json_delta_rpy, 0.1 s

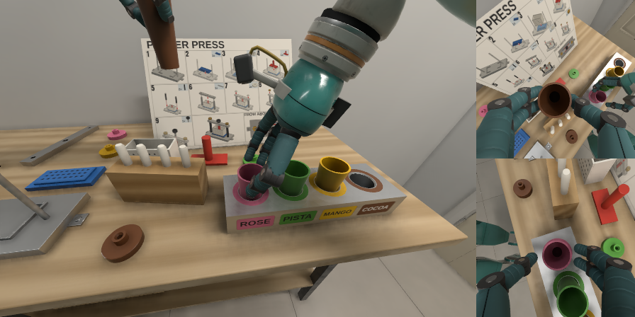R 371 72 99, -9 37 -92, 98 22 -1, 55, tips 0 -37 145, 12 36 147, -12 36 146. L 436 250 293, 42 -18 -89, -40 -92 0, 33, tips 0 25 145, 12 -25 146, -12 -25 146. Base. Head 21 36. Camera 190 31 255, 76 29 -59, 35 -94 0

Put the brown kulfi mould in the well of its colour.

{"right": {"position": {"x": 1.6, "y": -8.2, "z": 12.3}, "rotation": {"roll": 0.0, "pitch": 0.0, "yaw": -0.5}, "grip": 0.45}, "left": {"grip": 0.14}}
